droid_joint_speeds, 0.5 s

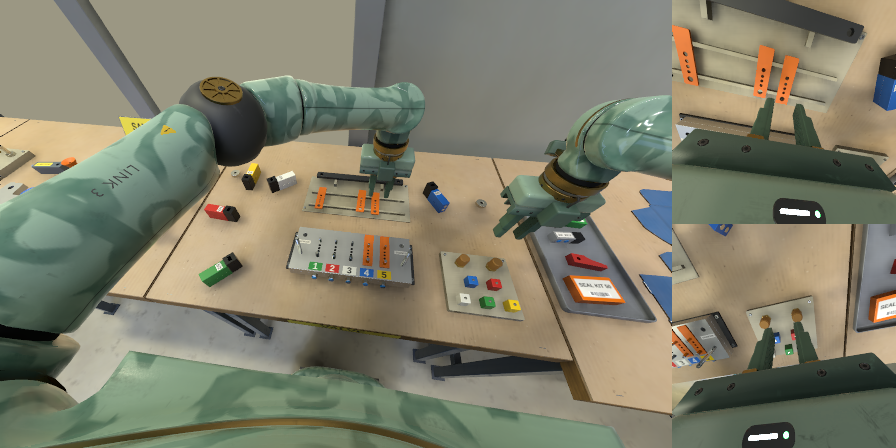R joints 108 63 -103 117 123 -101 84, 438 -297 132, 0 0 -100, 0 -100 0, 28. L joints 101 -9 -110 49 132 -91 83, 563 -49 80, 0 1 -100, 0 -100 0, 28. Torso joints 292. Base. Camera 157 9 497, 57 7 -82, 13 -99 0

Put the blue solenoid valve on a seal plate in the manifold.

[0.00, 0.00, 0.00, 0.00, 0.00, 0.00, 0.00, 0.75, -0.08, -0.06, 0.01, -0.18, -0.03, 0.00, -0.10, 0.75, 0.000, 0.000, 0.000, 0.000]
